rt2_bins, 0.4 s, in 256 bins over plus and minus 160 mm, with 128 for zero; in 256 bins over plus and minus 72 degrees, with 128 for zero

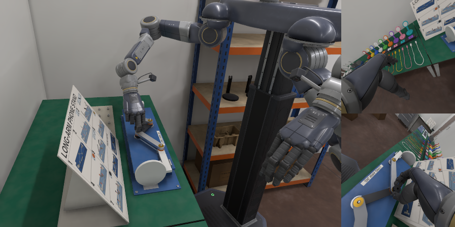R 445 -153 98, -1 0 -100, 13 99 0, 20, tips 15 29 124, 23 63 125, 6 65 125, -10 43 56, -22 41 51. L 337 398 279, 0 0 -100, -100 0 0, 96, tips 15 12 123, 21 -106 124, 4 -106 125, -13 -107 122, -28 -104 102. Base. Camera 781 628 613, -47 -75 -47, -87 50 6

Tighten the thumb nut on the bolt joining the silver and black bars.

0 128 128 128 128 128 90 240 126 119 131 128 132 129 128 133 130 128 128 128 128 128 128 128 128 128 128 128 128 0 128 128 128 128 128 128 128 128 128 128 128 128 128 128 128 128 128 128
